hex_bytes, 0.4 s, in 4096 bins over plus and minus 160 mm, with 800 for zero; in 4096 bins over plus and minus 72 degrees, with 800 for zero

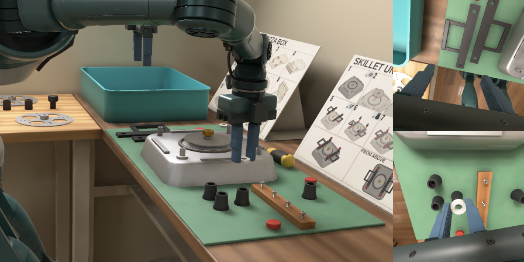R 112 341 1134, 0 100 0, 84 0 54, 25. L -132 229 1602, 1 100 0, 36 0 -93, 80. Base. Camera 1241, 1 25 97, 100 -6 0

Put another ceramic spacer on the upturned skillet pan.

B29BC36AA80380179EFDB80080080080080080045D800800800
